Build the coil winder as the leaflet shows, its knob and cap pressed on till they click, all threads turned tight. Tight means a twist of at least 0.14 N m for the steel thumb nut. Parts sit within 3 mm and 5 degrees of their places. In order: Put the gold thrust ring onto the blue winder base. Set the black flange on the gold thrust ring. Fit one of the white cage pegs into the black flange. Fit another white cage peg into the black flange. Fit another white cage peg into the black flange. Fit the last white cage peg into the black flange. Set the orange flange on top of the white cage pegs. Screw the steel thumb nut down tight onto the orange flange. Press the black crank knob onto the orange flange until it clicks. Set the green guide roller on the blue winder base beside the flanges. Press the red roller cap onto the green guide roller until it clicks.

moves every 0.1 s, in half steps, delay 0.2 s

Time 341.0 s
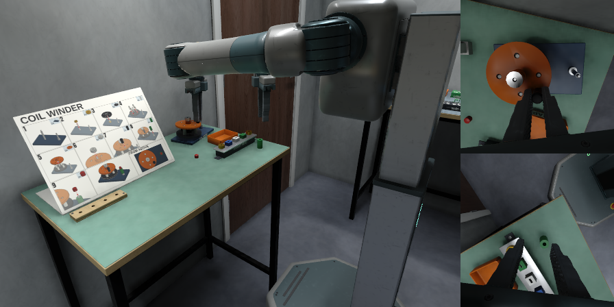C525 R529600541500600500521500402045e568545615 L460610569497600493531508595017e462534489

L501506493
L501494493
L501486493
L501484493
hold
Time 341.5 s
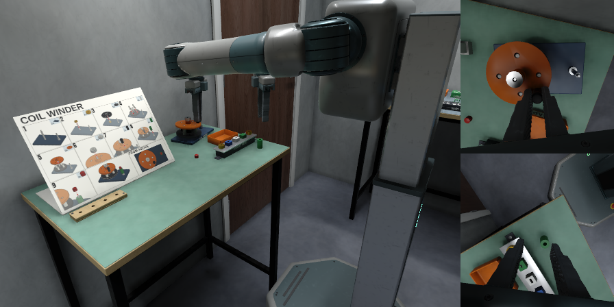C525 R529601541500600500521500402045e568545615 L460610569497600493532508595017e462534488

hold
hold
hold
L500492497500500500513
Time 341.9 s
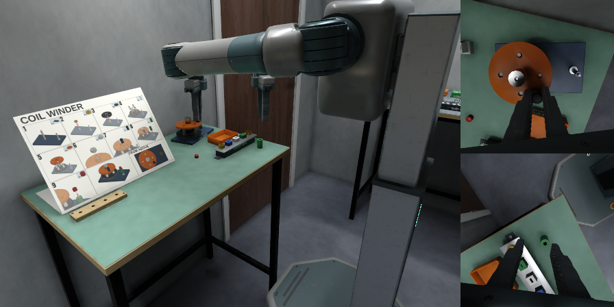C525 R529600541500600500521500402045e568544615 L460609568498600493531507595017e461533487

hold
hold
hold
hold
